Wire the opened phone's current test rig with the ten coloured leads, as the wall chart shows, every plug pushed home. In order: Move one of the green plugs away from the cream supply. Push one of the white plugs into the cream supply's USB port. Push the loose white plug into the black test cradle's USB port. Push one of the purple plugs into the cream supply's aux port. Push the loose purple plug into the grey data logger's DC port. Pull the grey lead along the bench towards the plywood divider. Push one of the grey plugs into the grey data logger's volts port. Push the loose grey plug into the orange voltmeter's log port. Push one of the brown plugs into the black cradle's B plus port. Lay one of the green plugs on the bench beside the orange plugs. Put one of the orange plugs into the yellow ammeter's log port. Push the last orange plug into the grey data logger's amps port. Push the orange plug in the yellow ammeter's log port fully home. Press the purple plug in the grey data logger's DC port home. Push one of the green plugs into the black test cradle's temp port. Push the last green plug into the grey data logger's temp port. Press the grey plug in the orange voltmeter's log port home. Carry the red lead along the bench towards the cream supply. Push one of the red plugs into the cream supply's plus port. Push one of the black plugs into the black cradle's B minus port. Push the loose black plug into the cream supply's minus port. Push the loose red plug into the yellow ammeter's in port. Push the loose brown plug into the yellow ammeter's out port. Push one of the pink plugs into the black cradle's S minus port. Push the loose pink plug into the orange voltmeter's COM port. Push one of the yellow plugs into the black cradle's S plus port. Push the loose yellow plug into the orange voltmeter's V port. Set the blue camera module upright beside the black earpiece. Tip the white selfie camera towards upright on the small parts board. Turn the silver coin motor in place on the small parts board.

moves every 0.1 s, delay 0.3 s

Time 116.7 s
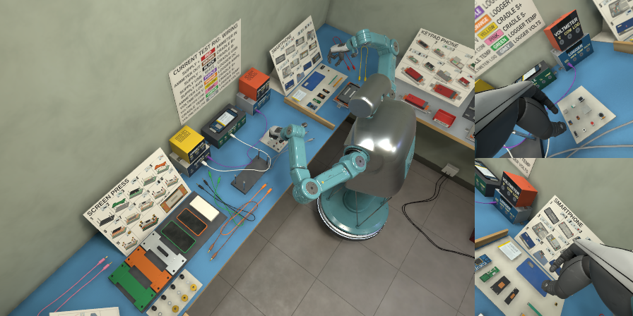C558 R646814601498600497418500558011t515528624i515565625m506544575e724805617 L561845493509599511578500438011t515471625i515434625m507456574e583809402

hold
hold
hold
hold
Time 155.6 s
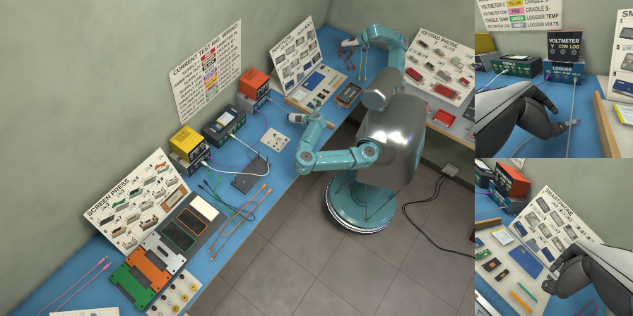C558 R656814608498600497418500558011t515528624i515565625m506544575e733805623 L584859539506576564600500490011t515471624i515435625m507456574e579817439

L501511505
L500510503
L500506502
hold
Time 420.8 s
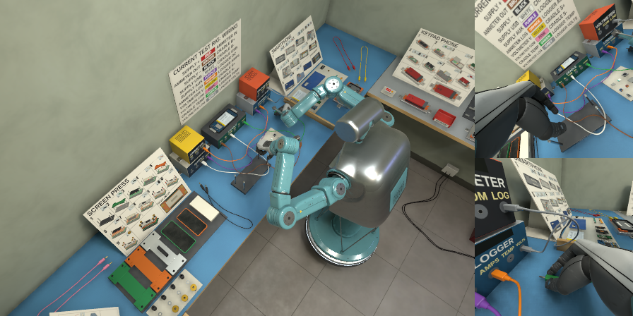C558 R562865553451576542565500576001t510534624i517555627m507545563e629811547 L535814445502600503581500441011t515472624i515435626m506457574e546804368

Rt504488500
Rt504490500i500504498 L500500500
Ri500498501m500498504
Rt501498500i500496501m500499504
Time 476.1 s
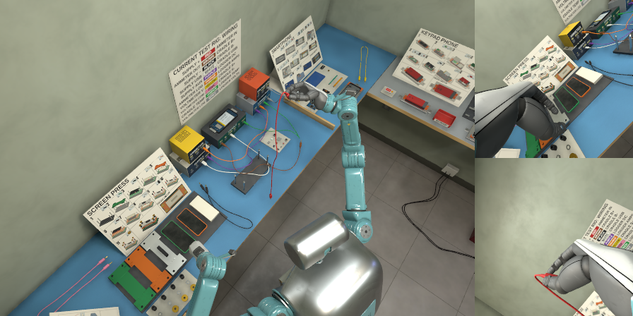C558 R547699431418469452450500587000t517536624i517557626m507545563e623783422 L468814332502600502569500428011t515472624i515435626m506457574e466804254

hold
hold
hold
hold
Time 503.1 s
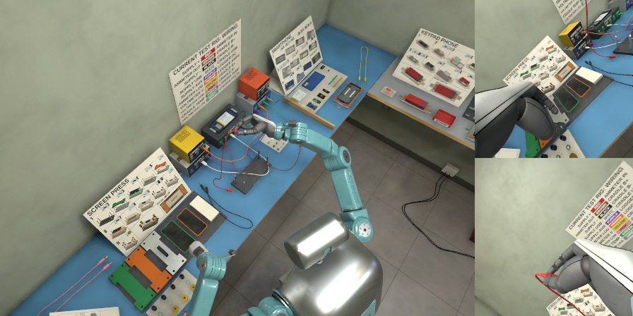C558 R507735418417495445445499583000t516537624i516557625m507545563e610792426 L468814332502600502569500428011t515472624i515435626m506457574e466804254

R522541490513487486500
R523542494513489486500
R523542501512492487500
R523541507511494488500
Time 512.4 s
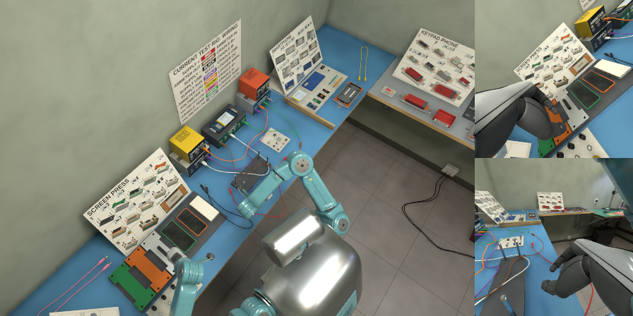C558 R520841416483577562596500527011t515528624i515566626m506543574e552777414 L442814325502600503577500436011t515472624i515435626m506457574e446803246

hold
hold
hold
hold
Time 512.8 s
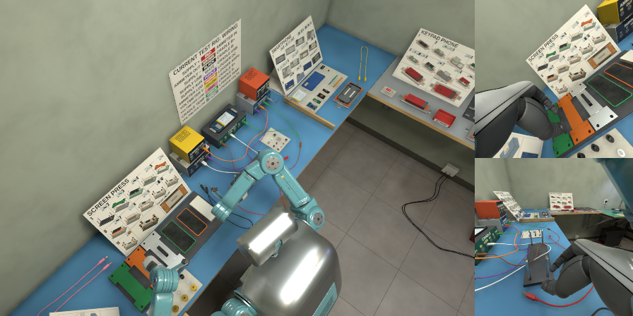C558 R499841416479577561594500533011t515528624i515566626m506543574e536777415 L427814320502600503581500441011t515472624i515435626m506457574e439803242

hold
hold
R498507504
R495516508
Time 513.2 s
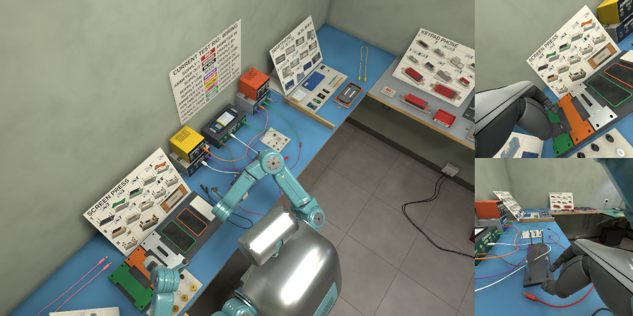C558 R501841416479577561594500533011t515528624i515566626m506543574e537777415 L428814320502600503581500441011t515472624i515435626m506457574e439803242

R493527512500501500500
R491532515
R490535517500501500500
R491533516
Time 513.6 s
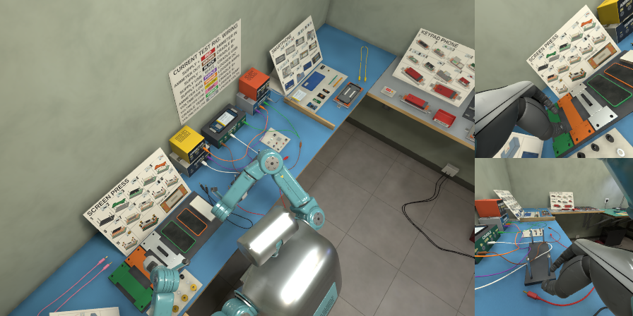C558 R499845418479577561594500533011t515528624i515566626m506543574e534780416 L428814320502600503581500441011t515472624i515435626m506457574e439803242

R494527512
R496520507
R498515504
R499512503
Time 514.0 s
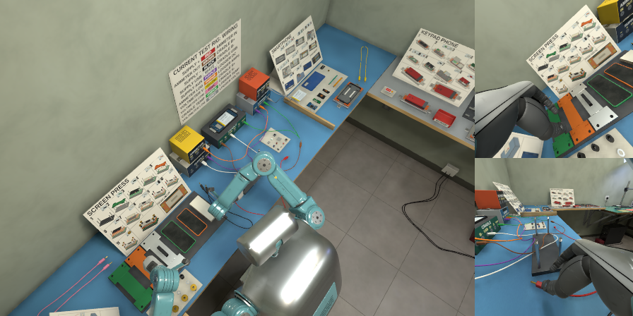C558 R496860425480577561595500531011t515528624i515566626m506543574e530789419 L428814320502600503581500441011t515472624i515435626m506457574e439803242

R499507502
hold
hold
R500501500t499504500i500494500
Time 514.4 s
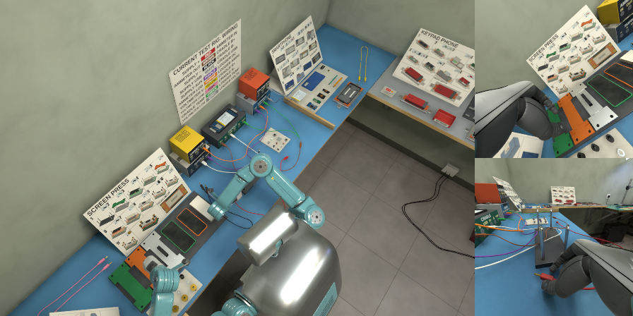C558 R495866427480577561595500532011t516528624i515566626m506543574e528792420 L428814320502600503581500441011t515472624i515435626m506457574e439803242

hold
Rt500505500i501493500
Rt500504500i501493500
Rt500504500i501493500
Rt499505500i501493500
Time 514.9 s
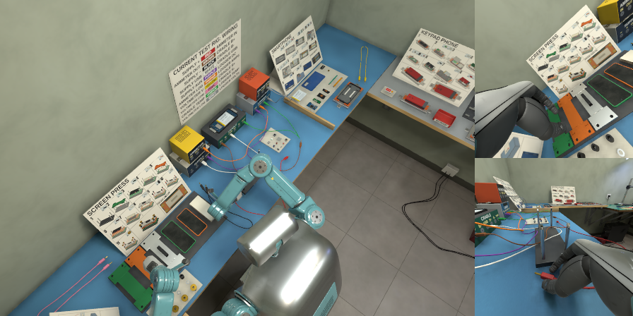C558 R495866427480576561595500532006t515531624i515562626m506543574e528792420 L428814320502600503581500441011t515472624i515435626m506457574e439803242

Rt499503500i501493499
Rt499507498i501491497m500500499
Rt500513495i502485494m500500497
Rt501519492i503481491
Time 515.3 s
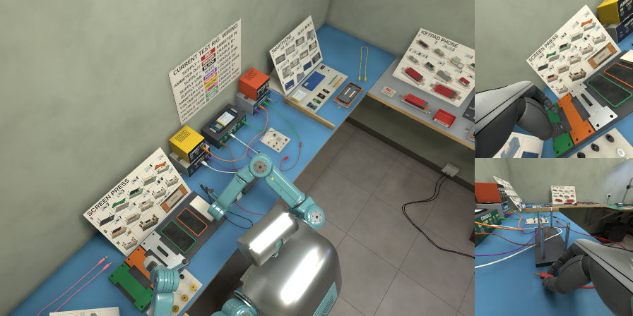C558 R495866427480576561595500532001t516534625i516557627m506543574e528792420 L428814320502600503581500441011t515472624i515435626m506457574e439803242

Rm500500497
Rt501520493i504481492m500500497
Rt500517495i503484494m500500497
Rt500515496i502485495m500500497
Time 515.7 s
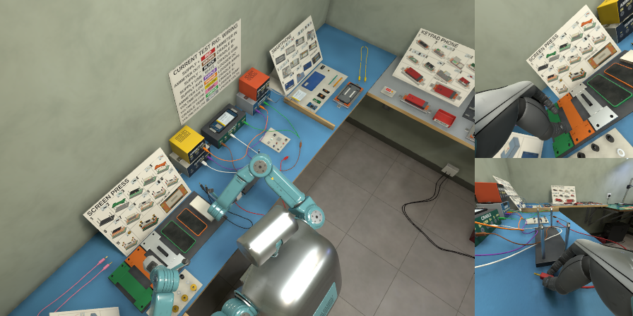C558 R495866427480576561595500532000t516535624i516555626m506543571e528793420 L428814320502600503581500441011t515472624i515435626m506457574e439803242

R499498500t500517495i503483494m500500497
R498493499500498500500t501519493i504481492m500500497
R494487500500495500500t501517494i503482493m500500497
R489482502500492500500t501511496i502488495m500500497
R481482508500489500500t501509497i502490497e506486496
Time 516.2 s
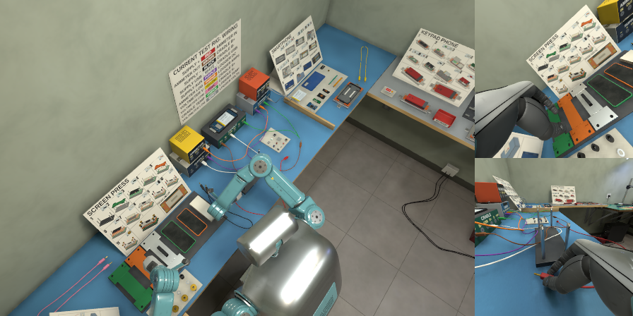C558 R494865427479577561595500533000t515535625i516555626m506543566e528792420 L428814320502600503581500441011t515472624i515435626m506457574e439803242

R473485515500485500500m500501498
R468488520500483500500t501510497
R468491522500482501500t501511497i502488496m500501499
R470493524500483501500t501513496i502487495e507504510
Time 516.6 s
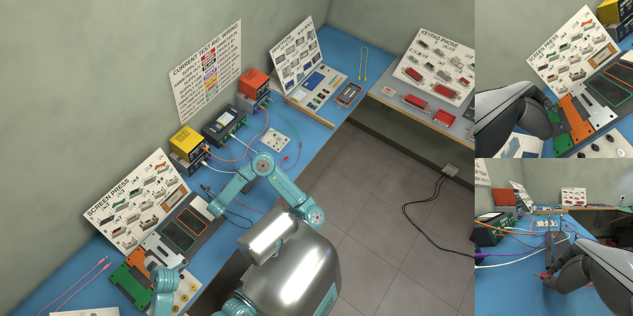C558 R486858430470577557588500547000t515535624i516556626m506544564e531787419 L428814320502600503581500441011t515472624i515435626m506457574e439803242

R473496526501485501500t502514495i502485494e508510515
R476500526501487501500t502516494i502483493e508511515
R479503525500488501500t502518494i503482493e505508510
R481505523500491500500t503520493i504480492
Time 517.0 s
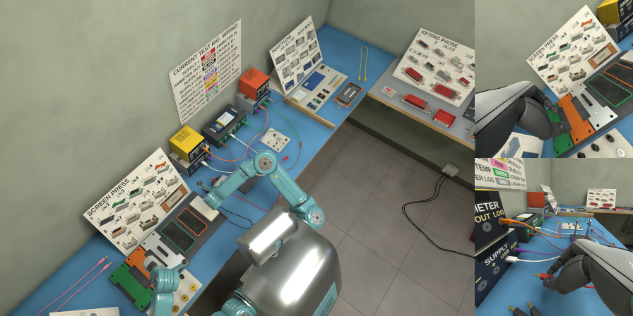C558 R473855439457577548575500566000t515535624i516555626m506545563e533789423 L428814320502600503581500441011t515472624i515435626m506457574e439804242

R483507520500494500500
R485508515
R489507511500499501500t502519493e496512503
R492505506t502513496i503485495e499510504
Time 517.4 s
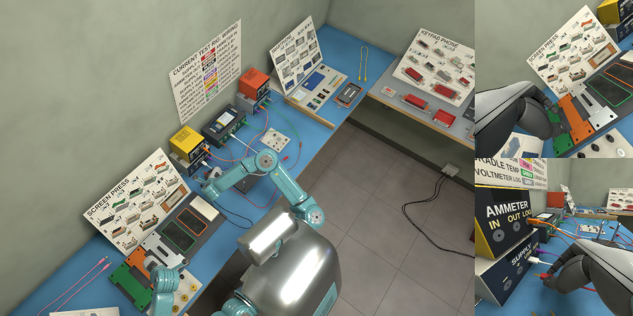C558 R464857450452577542565500576000t516535624i516555626m506545563e534792426 L428814320502600503581500441011t515472624i515435626m506457574e439803242

R497502503t501509498i502490497
hold
R500499500
hold
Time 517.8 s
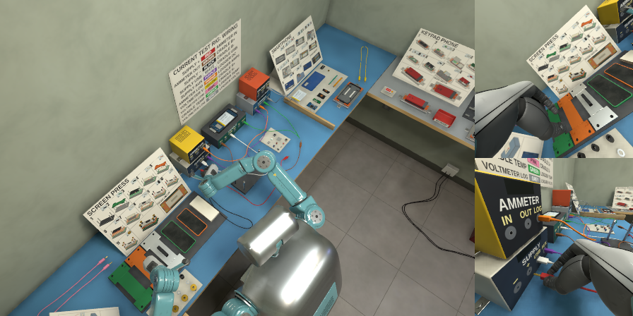C558 R461859452451577541565500576000t516535624i517556627m506545563e533796427 L428814320502600503581500441011t515472624i515435626m506457574e439803242

hold
R500501502499501499500
R500500504499503498500
R499500504
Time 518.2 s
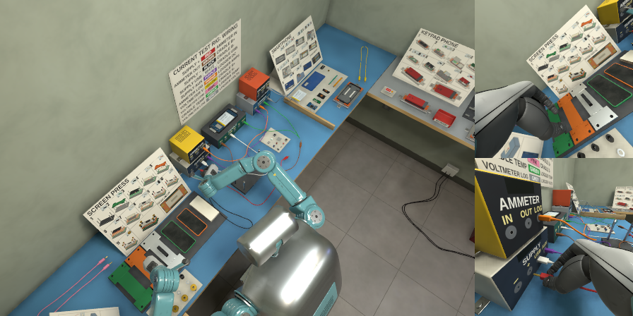C558 R461858452451576542565500576001t516535625i517556627m506545563e533796427 L428814320502600503581500441011t515472624i515435626m506457574e439803242

R498500503e499506502
R497500503e502508505
R497500504e500507503
R497501503e498505501
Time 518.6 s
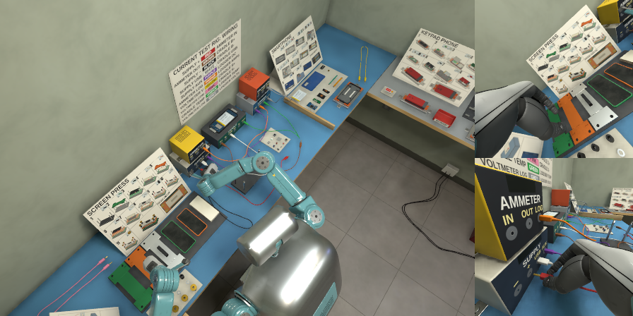C558 R461858454453578542567500575001t516535625i517556627m506545563e532798427 L428814320502600503581500441011t515472624i515435626m506457574e439803242

R497499503t502510497
R497500502
R496500503
hold
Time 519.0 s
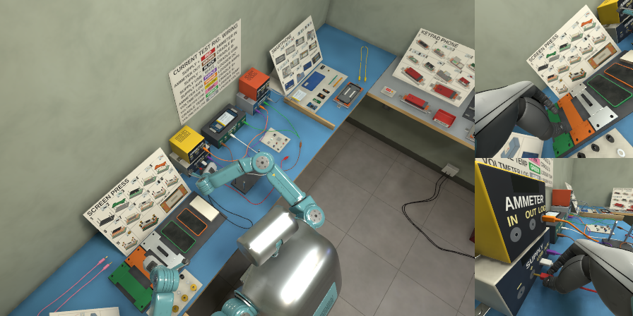C558 R460859455453578542567500575001t516535625i517556627m506545563e532800427 L428814320502600503581500441011t515472624i515435626m506457574e439803242

hold
Rt502511497i501489496
Rt503513496i502487495
Rt503515495i502484494
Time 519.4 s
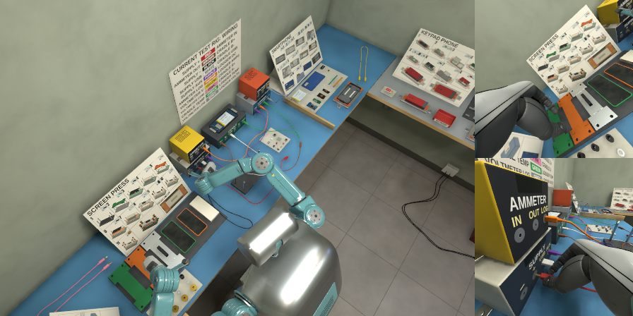C558 R459859456453578542567500575000t516535625i517556627m506545563e531800427 L428814320502600503581500441011t515472624i515435626m506457574e439803242

R498500499500499501500t503510497i502490497
R497500498501497502500
R497500500t503510497i502489496
R497500502t502512496i502486495
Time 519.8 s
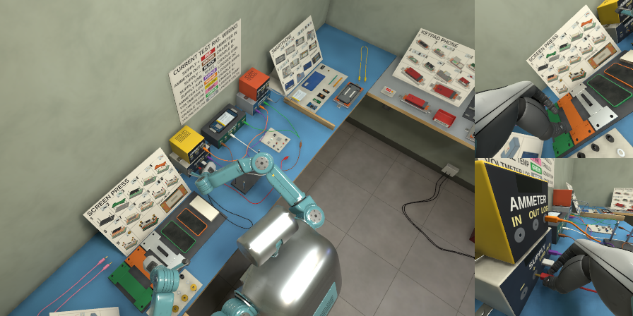C558 R459859455453577542566500575000t516535625i516556626m506545563e531800427 L428814320502600503581500441011t515472624i515435626m506457574e439803242

R496501503t501514495i502484494
Rt502516494i503483493
R497500502t502517494i503481493
R498500501t503519493i504480492
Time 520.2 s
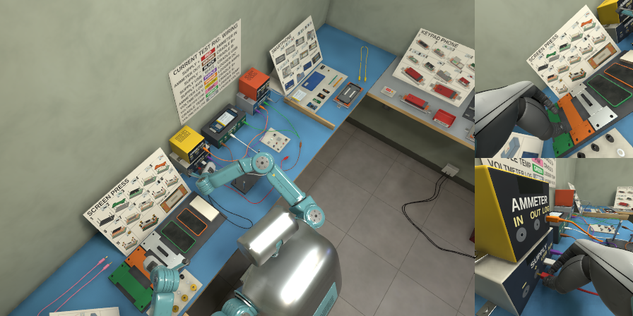C558 R458858455451577541565500576000t517535625i516556626m506545563e531800427 L428814320502600503581500441011t515472624i515435626m506457574e439803242

Rt502519493
hold
hold
R497501501t502525489i505473487
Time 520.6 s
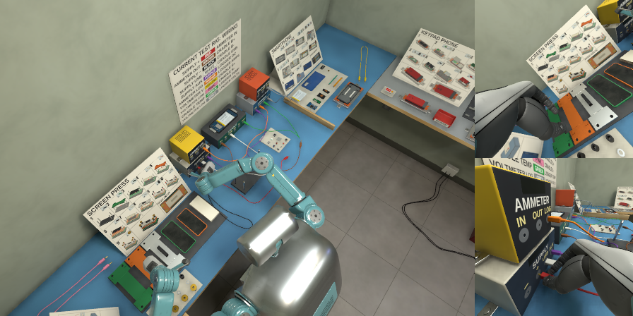C558 R457858456451576542565500576000t517535624i516555626m506545563e531800427 L428814320502600503581500441011t515472624i515435626m506457574e439803242

R495501502t503527488i506472486e498507501
R493501503e496510501
R493501505i506471486e497509501
R492501505e496506499
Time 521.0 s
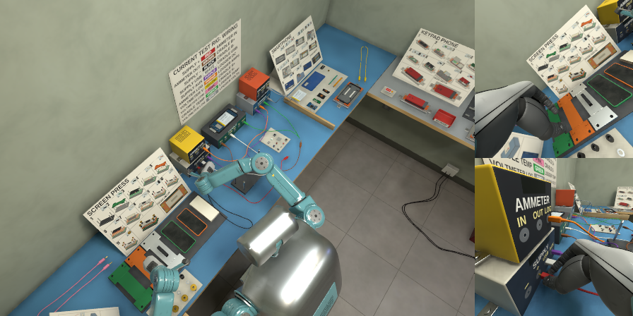C558 R457859456451577542565500576000t516536624i516556626m506545563e531801427 L428814320502600503581500441011t515472624i515435626m506457574e439803242

R491502505e496505498
hold
R495501503
hold
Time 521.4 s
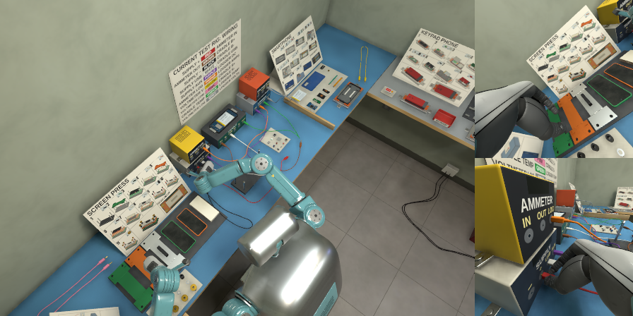C558 R455859457451577542565500576000t515537624i516556626m506545563e530804427 L429814320502600503581500441011t515472624i515435626m506457574e439803242

hold
R500501501t503513496i503484494
R503501500t501500500i500499500
R503501500t500499500i500501500
R502500500t499499500i499502500
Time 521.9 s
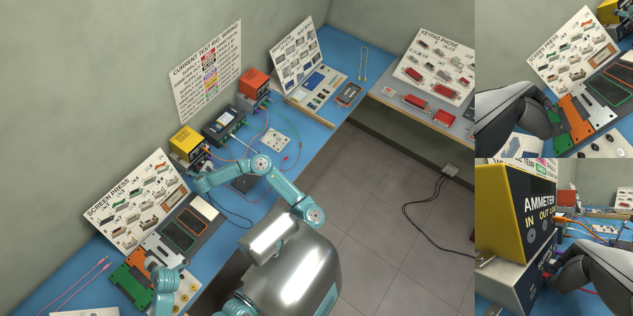C558 R455859457451577542565500576000t514537624i516557627m506545563e530804428 L429814320502600503581500441011t515472624i515435626m506457574e439803242

R504495497t499499499i500502499
R508490492500501499500t499499499i499503499
R511487482498505499500t500494499i499508499m500499504
R511488471497509497500t500494501i499506500
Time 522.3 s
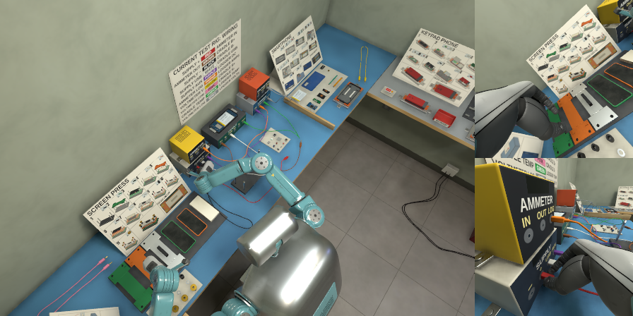C558 R456858457451576542564500576002t515534624i516558627m506545563e531803428 L428814320502600503581500441011t515472624i515435626m506457574e439803242

R508494460495514496500t501497501i500503500m500499508
R506501454494518495500
R505505453493519494500e472501469
R505505456494518494500t500501500m500501503e475498467
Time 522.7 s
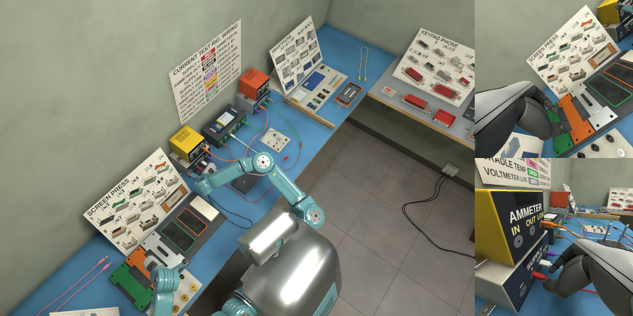C558 R461853448456579544571501570010t515529624i515565626m506544566e529800425 L428814320502600503581500441011t515472624i515435626m506457574e439803242

R503502467496514496500m500500502e482502476
R502502478497509497500m500500502e488510488
R501502490498505498500m500500502e495510497
Re497504498
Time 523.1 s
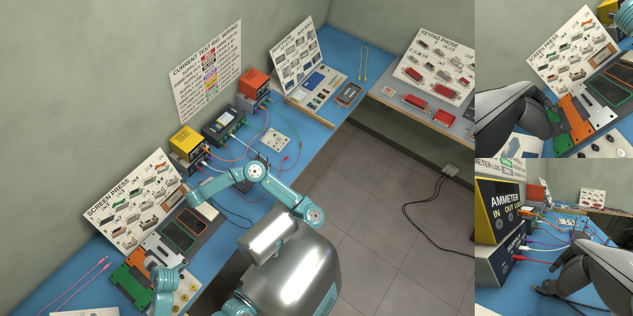C558 R464855429474585546587500549009t515530624i515564626m506544572e519800413 L428814320502600503581500441011t515472624i515435626m506457574e439803242

hold
R500500500
R500501501
R496503506500499500500e500507503
